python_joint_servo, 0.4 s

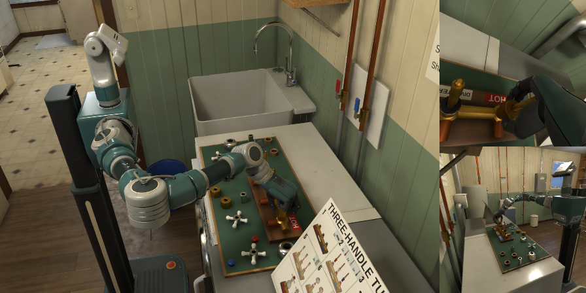R joints 111 72 -114 110 -119 67 -111, 549 -335 99, 0 1 -100, 92 -39 -1, 30, tips 15 23 124, 24 69 125, 7 68 125, -10 40 59, -21 40 53. Torso joints 638. Base. Camera 295 -1163 903, 8 83 -55, 99 -13 -6
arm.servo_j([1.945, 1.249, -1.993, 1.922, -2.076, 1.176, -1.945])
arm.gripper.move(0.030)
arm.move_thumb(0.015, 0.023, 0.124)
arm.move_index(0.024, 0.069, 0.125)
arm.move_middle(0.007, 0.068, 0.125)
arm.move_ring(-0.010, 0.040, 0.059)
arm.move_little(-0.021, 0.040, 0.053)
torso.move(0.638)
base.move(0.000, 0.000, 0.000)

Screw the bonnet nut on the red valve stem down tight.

arm.servo_j([1.884, 0.963, -1.968, 1.743, -1.976, 1.727, -1.076])
arm.gripper.move(0.016)
arm.move_thumb(0.018, 0.045, 0.118)
arm.move_index(0.023, 0.059, 0.123)
arm.move_middle(0.006, 0.061, 0.122)
arm.move_ring(-0.010, 0.042, 0.056)
arm.move_little(-0.021, 0.041, 0.051)
base.move(0.000, 0.000, -0.001)
